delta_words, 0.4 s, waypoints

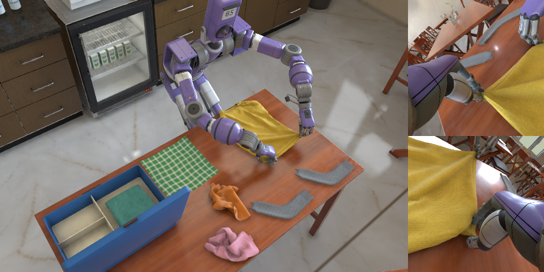R 349 1467 1081, 3 100 0, 99 -3 15, 28, tips 15 25 125, 21 68 125, 4 68 125, -12 69 122. L 543 1412 1209, 2 100 -9, -21 9 97, 0, tips 15 -42 125, 23 -53 127, 5 -46 124, -12 -47 121. Base. Camera 1486, 3 77 64, 100 -3 0

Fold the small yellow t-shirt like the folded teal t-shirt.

R down 5 away 1 tipaway 0 close 6t501505499i500497500m500497500r500496500 L away 1 tipaway 0t505465482i496523490m500507497r500500500 B500500500
